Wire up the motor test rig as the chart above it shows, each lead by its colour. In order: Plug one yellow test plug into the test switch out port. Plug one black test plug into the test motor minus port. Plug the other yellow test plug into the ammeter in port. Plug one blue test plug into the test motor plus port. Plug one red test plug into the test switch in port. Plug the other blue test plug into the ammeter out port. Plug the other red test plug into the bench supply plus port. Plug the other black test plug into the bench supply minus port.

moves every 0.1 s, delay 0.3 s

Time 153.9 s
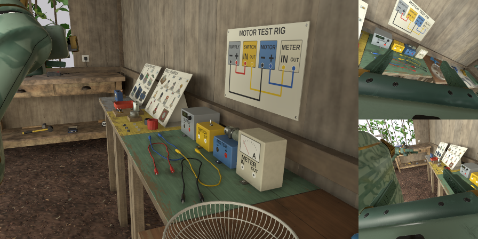C516 R434507380469506595594491532110e422562297 L389518506600507494497463407110e302554457

hold
R501511497505496501500 L504487497498503498500
R503528492512489502500 L512467492496509494500
R506538489516484503500 L518455489495513491500
R507537488518482503500 L520454488494514490500
R508533487518482503500 L520457488493514490500
R508529486518483503500e502504510 L520460487493515489500
R510524485518483504500 L521463486494514489500
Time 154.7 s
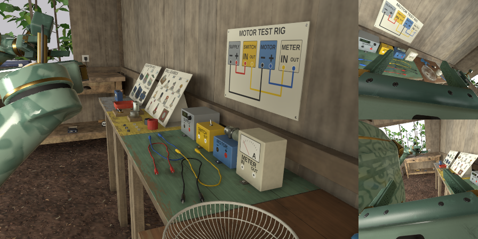C516 R436519377454489588589487545110e413567297 L394504502598498481482459411110e305554468

R511521485518483505500 L522465486494514489500
R513519483517483506500 L524466485493514490500
R515516482516483508500 L526467485492514490500
R518511482514484512500 L530469484491514491500
R521507483512485516500 L534471482490513493500
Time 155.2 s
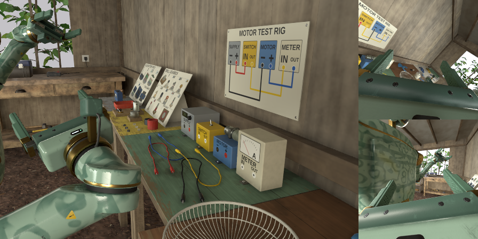C516 R442534368432456558572474565110e416568303 L407483494586475456449455426110e321552492

R523503484508486519500 L539475481489511496500
R525498486505489521500 L543479481487509500500
R526494490501492523500 L546486482486507504500
R525491493498495524500 L547493484486504508500
R525488497494498524500 L547501486486501511500
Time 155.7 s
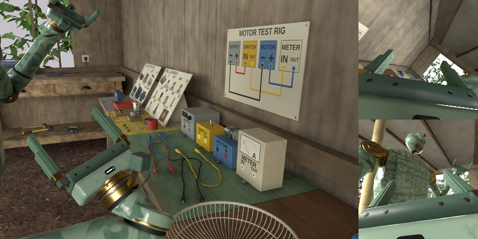C516 R454537360439427530561480576110e424566309 L426469485572458444431449449110e339546507

R525486500492501524500 L545507488486499513500
R525486503490504524500 L544515491487497514500
R523487505488505523500 L543523495488495514500
R522489507485507521500 L541531498489494514500
R520491509484508519500 L538538500490494513500
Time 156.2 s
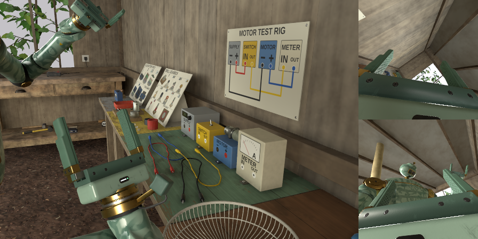C516 R466532358469412536562510578110e419568308 L448469479577459451439429465110e346534516

R518493510483509518500e486489468 L534545501493493513500
R515495510481509517500e487486467 L529550502497493513500
R513497510480509515500e489485468 L522551500503493514500
R513498510480509514500 L516550498508493514500
R512500510480508513500 L509546498511494514500
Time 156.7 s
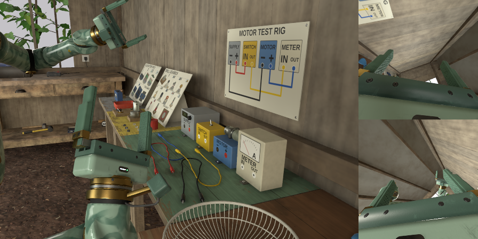C516 R477528363509423563560555558110e410564291 L470490479590473467463411473110e354520522

R510501509479508513500 L504541497513496513500
R509502508478508512500 L500534496514498513500
R508502507477508511500 L498529495514499513500
R507503506477507510500 L496526496514499513500
R506504505477507509500 L495525496515500512500
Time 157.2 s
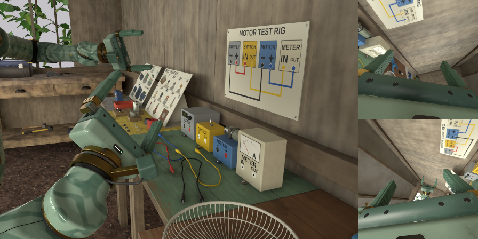C516 R483529368534456583550583523110e409554276 L475513477596500473487412454110e357510524

R505505503477506507500 L494521496514501512500
R504504502479505506500 L494517496512501511500
R503503500481505505500 L494514496511501510500
R502503498483504504500 L494512497510502509500
R502503496484503504500e513456495 L494510498509502509500
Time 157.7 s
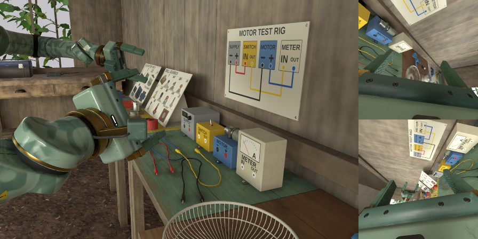C516 R486531371547494588539591486110e415536265 L473523476594525476504424435110e359506525

R502503496485503504500 L494508498508501508500
R501504495482503504500 L492509497510501509500
R500505494478502504500e510474502 L491511498512502512500
R499506492475501504500 L490510498513503513500
R496506492474501504500 L489510498513503513500
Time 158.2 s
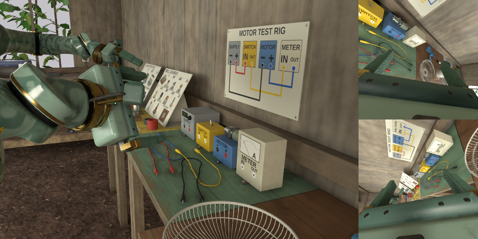C516 R488533370552523582531585457110e424512262 L470529474588543480513437423110e361504525

R496504489474501503500 L487508499513502513500
R496503486475500503500 L487507499513502513500
R495502483475500504500 L487506500513502513500
R495502481474501503500 L487505500513503513500
R494501479474501503500 L486503500513502513500
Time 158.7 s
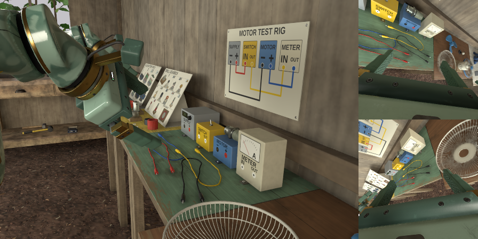C516 R487536364551562559526555421110e430501264 L463535473573568490522463410110e368502524

R493500477475501503500 L485502501513502513500
R493499473475501503500 L484501501513502513500
R492498471475501503500 L484500502513502513500
R494497479483501502500 L489499501509501509500
R498498491493501501500 L496499501504500504500
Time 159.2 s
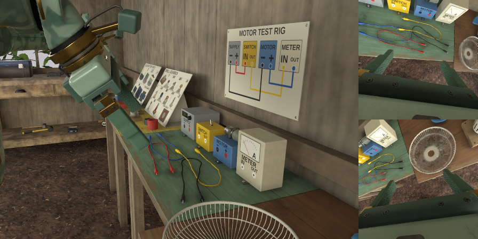C516 R483537352548584525524515404110e435494269 L456537473554584504523490403110e377499523

hold
R500500501
hold
B501501500
B503502501
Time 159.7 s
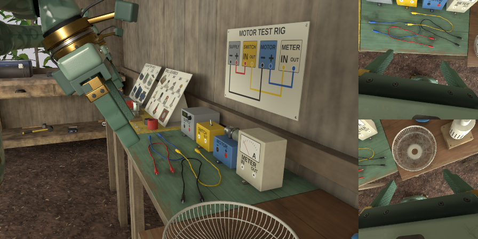C516 R482536346547587511523500403110e437492270 L453536473547587511522500403110e380497522

B507505502
B510507503
B513509504
B515511505
B518513505
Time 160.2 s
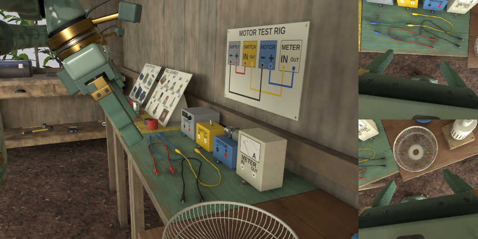C516 R484536349547587511523500403110e439492273 L454536476547587511523500403110e382497524

B521515506
B523516507
B524518508
B526519509
B528520509
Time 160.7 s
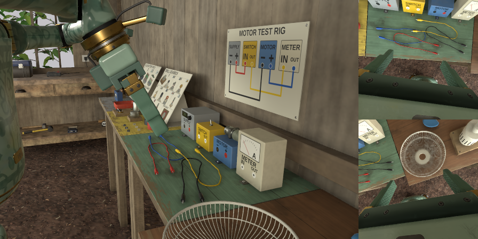C516 R493536361547587512525500403110e450492284 L461536487547587512525500403110e387497534

B530521509
B531522509
B531523509
B531523510
B532523510
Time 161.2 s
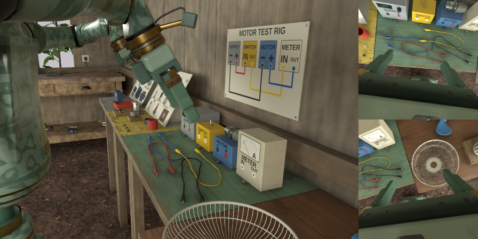C516 R504536377547587514528500404110e462492297 L468536502547587514528500404110e392497545

B532522510
B531522509
B530522509
B529521509
B527520509
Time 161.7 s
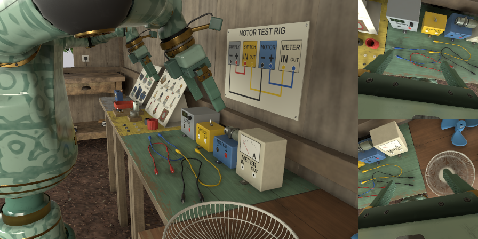C516 R518536398546587515531500405110e478492316 L477537522546587515531500405110e400497562

B525518508
B524517507
B522515506
B520514506
B517512506
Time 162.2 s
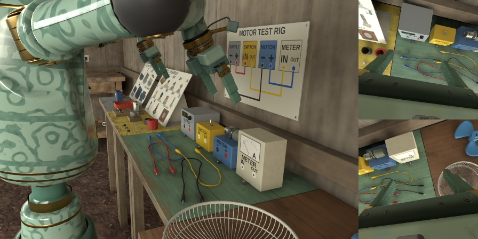C516 R530536418545587517534500406110e494492337 L485536540546587517534500406110e407497579

B514510504
B511508503
B508506503
B505504502
hold
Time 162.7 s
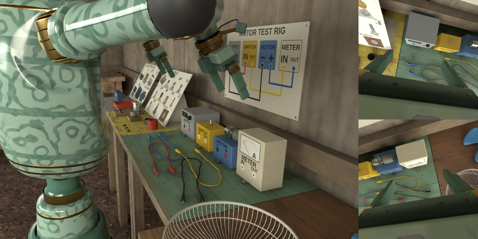C516 R536536428545587517536500407110e501492346 L489537550545587517536500407110e410497587

hold
hold
hold
hold
R500500500
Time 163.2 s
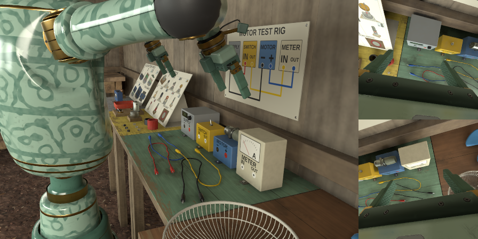C516 R537536431545587518536500407110e503492349 L490536552545587518536500407110e411497589

R500506500e502514501 L500505500e502511501
R500514500e505530501 L500514500e504525501
R500521500e506538502 L501522500e505533502
R501521500e506537501 L501521500e505532502
R500517499e505532502 L499516500e505528502
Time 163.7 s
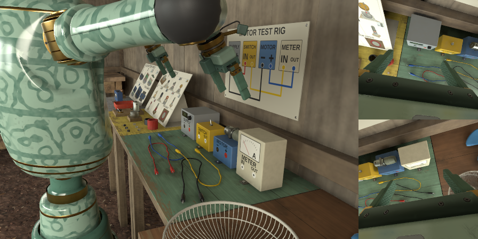C516 R537538431545587518536500407110e503494349 L489538552545587518536500407110e411498589

R499507499e503521502 L498507500e503518501
Re501509501
L499499499
hold
hold
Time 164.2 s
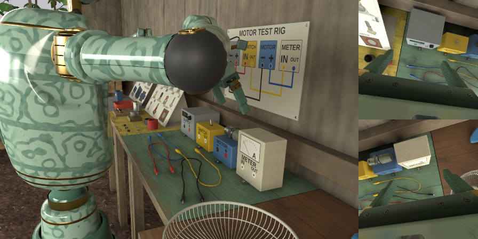C516 R537546431545587518536500407110e506511349 L490546552545587518536500407110e413513590

R496509512500495499482
R491518525501490498464
R487526537502485498500
R486530543503483498481
R484533546503481497500
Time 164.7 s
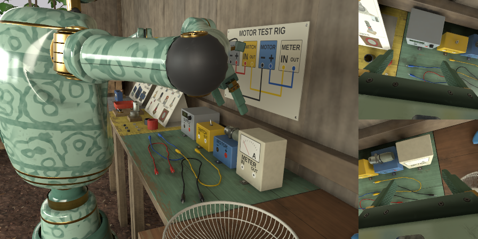C516 R536548434545587520541500409089e507512350 L490546552545587518536500407110e413513590

R483533546503481497482
R483533547503481497500
R483533547503480497496
R483534546503480497500
R482533546503481497500
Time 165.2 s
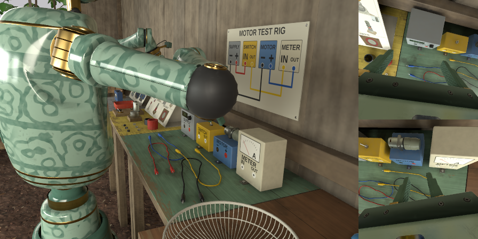C516 R527566459539584539569502428038e515527366 L490546552545587518536500407110e413513590

R482533546503481497500
R483532545503481497500
R485528539503483498500
R488522530503487498500
R493513517502493499500
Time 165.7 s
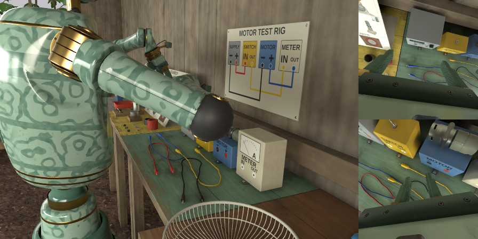C516 R518584483526580554590500456034e515542382 L490546552545587518536500407110e413513590

R497504506501497499500
hold
hold
R502508506500499501505
R504516513500499501511
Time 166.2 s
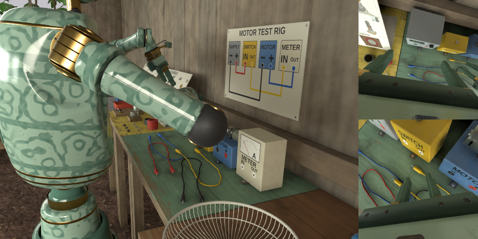C516 R515590492521578559595499467034e515546387 L490546552545587518536500407110e413513590

R505521518500498500500
R505521518501498500500
R504518515
R503515510
R503513507
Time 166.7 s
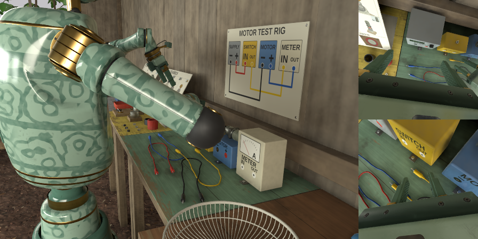C516 R517598498518578559595500470045e514550393 L490546552545587518536500407110e413513590

R502512506
R501507503
R500502501
hold
R499500500500500500460
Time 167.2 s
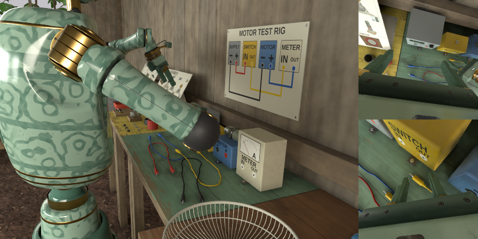C516 R518604502518578560595501470045e512552397 L490546552545587518536500407110e413513590

R499500500500499500460
R500499500500499500473
R500500499500500500500
hold
hold
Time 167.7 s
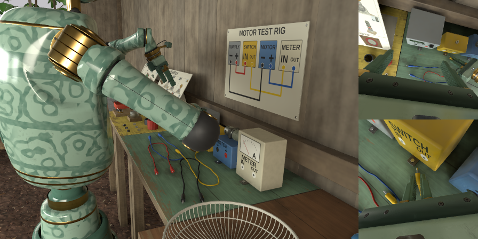C516 R518604502518578560596501471011e512553397 L490546552545587518536500407110e413513590

hold
hold
R500488500500502500500
R500475500500503500500
R500465500499505500500
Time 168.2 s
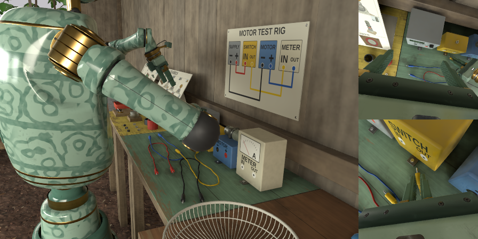C516 R518604502518578560596501470010e512553397 L490546552545587518536500407110e413513590

R499463500497508500500
R496470500495511502500
R493481499494514504500
R492491499493516505500
R491496499492516504500
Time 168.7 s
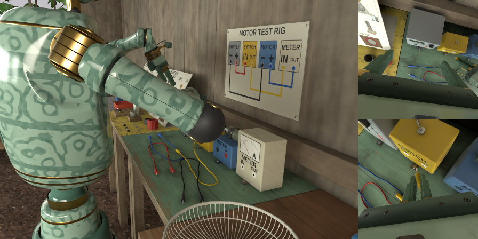C516 R518591502523579556592500461010e515548398 L490546552545587518536500407110e413513590

R490500499493517503500
R490500499495518502500
R491500499498518500500
R492499500501518497500e494506518
R492500500503517494500
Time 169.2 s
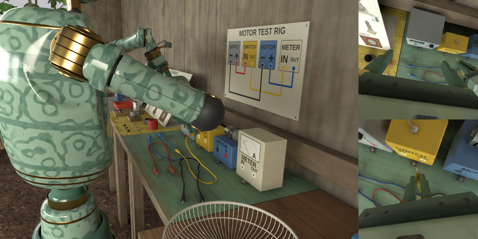C516 R513587501531587538577500437010e516544409 L490546552545587518536500407110e413513590

R493500500504516493500
R495501501505516492500
R497505501505516492500
R501513502504513494500
R506520503503509496500
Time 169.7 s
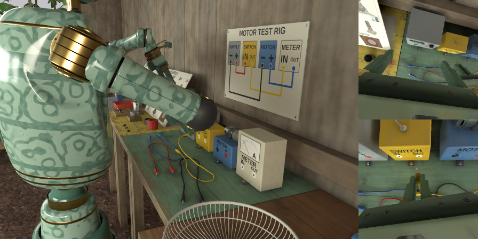C516 R510587501548583529554498416010e513547418 L490546552545587518536500407110e413513590

R510521503502506498500
R512517504
R508509503
R503503501500500500500
hold
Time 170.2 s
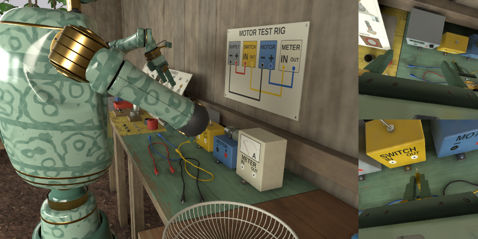C516 R513596503559577524537500407010e509552423 L490546552545587518536500407110e413513590

hold
hold
hold
R505498502499500503500
R511497505498500505500
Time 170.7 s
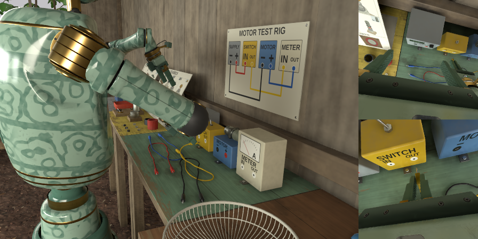C516 R514597503559577523537500407010e509552423 L490546552545587518536500407110e413513590

R513497506499500504500
R510498504
R507499502
R506499502
R506500502
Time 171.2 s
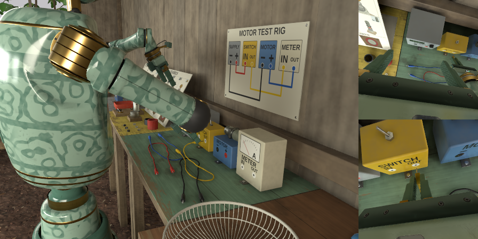C516 R518597506555580522537500407010e510550424 L490546552545587518536500407110e413513590

R506499502500500500500
hold
hold
hold
hold
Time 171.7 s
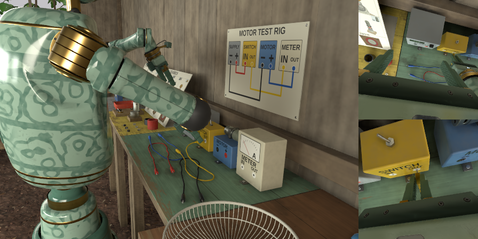C516 R520597506555581522538500407010e510549424 L489546552545587518536500407110e413513590

R504499501
R507500502
R509500503
R510500503
R510500503
hold
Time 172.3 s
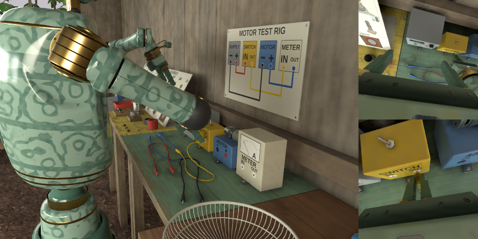C516 R521597507554581522538500407010e510549424 L489546552545587518536500407110e413513590

R504500501
R501500500
R499500499
R498500498
hold
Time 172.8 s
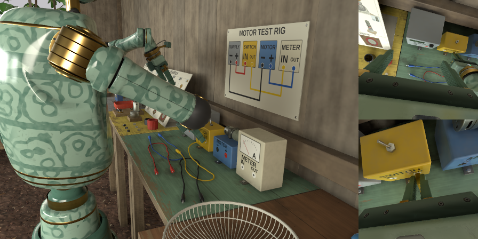C516 R522597507554581522538500407010e510548425 L489546552545587518536500407110e413513590

hold
R499499499499500500524
hold
R500499500500500500500
R499498500
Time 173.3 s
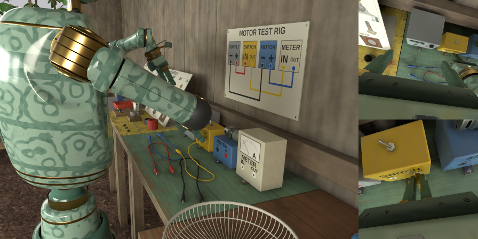C516 R522597507555580523538500407010e510549424 L490546552545587518536500407110e413513590

R494488497500501500500
R488477494500504500500
R485470487500508500500
R485471480500512501500
R490481474500516501500
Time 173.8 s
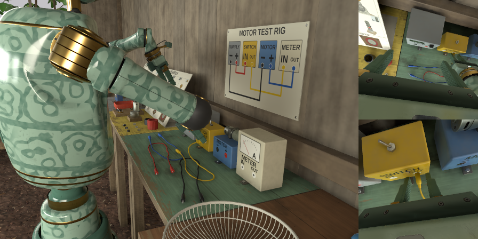C516 R521593506556580522537500407034e511548424 L490546552545587518536500407110e413513590

R496492471500519501500e503498497
R499498469500520501500e509486496
R501500468500521500500e515471496
R501501468500521500500e518461498
R501502468500521501500e516459499
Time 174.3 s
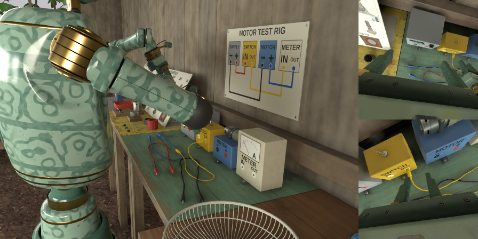C516 R516584494558581508512501401034e513546423 L490546552545587518536500407110e413513590

R500501467500521502500e513465497
R500501467500521502500
R499502467500521502500
R500501468500521501500
R499501468500521501500
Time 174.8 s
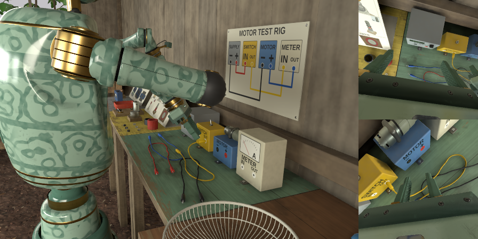C516 R517584478557582488476502403034e520529420 L490546552545587518536500407110e413513590

R499502468500521501500
R499502468500521501500
R499502468500520502500e503492485
R498501468500520502500e503493482
R498501469500520501500e503492482
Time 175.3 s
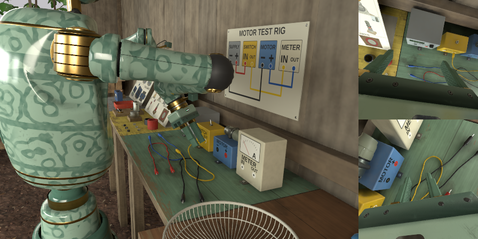C516 R517586461547583469443502418034e523520415 L490546552545587518536500407110e413513590

R498501470500521501500e503491481
R498502470500521501500e502494479
R498502470500520501500
R498501470500520501500
R499501470500520501500
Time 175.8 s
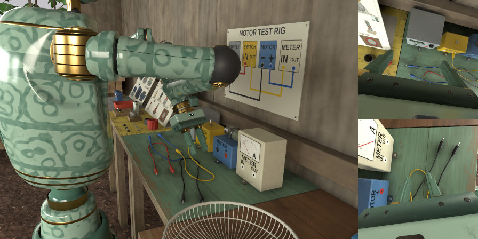C516 R516586447533584456419502441034e524517407 L490546552545587518536500407110e413513590

R498502470500520501500
R498501471501519501500
R498501474501518501500
R498501484500511500500
R499500494499504500500
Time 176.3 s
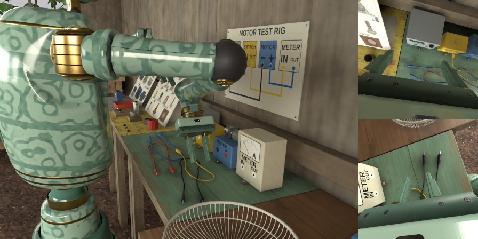C516 R516588430512584448403500478034e524514391 L490546552545587518536500407110e413513590

hold
hold
R500510494
R499520488500499500500
R498526484e495524484
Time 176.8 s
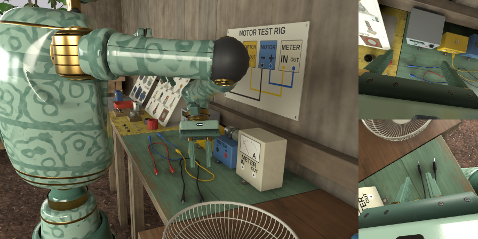C516 R515588424505584447400500491034e524513387 L490546552545587518536500407110e413513590

R498527484501498500500
R499523487
R500517491
R500514493
R500513494
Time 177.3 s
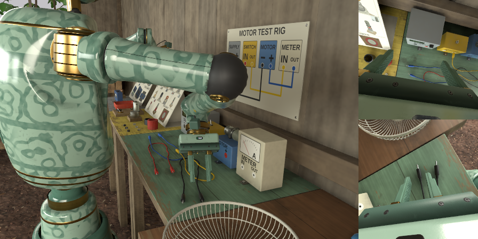C516 R515598418505585447401499490034e522522381 L490546552545587518536500407110e413513590

R500509496
hold
hold
R499499500500500500466
hold
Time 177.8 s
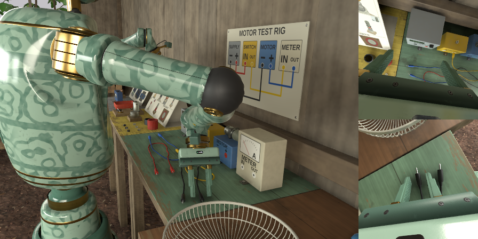C516 R515605415505585447401500489034e520527378 L490546552545587518536500407110e413513590

hold
hold
hold
hold
hold
